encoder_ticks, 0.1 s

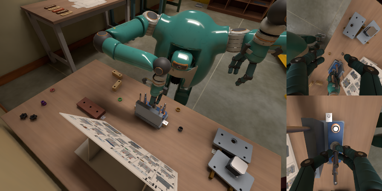R joints 92 47 -71 112 -90 90 95, 396 -67 107, 0 -1 -100, -98 18 0, 5, tips 0 -11 145, 12 10 145, -12 11 146. L joints 111 83 -59 121 -55 105 83, 319 224 333, -1 0 -100, 98 21 -1, 50, tips 0 34 146, 12 -33 147, -12 -33 146. Torso joints 472. Base. Camera 851 4 682, -63 -19 -75, -34 94 6
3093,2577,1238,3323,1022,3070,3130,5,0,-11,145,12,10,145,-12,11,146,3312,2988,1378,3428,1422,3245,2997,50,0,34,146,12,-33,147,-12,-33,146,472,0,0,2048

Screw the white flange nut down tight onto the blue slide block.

3085,2579,1240,3324,1017,3070,3407,0,0,1,139,12,1,142,-12,0,142,3314,2988,1379,3427,1422,3246,2997,50,0,33,145,12,-33,147,-12,-32,146,472,0,0,2048
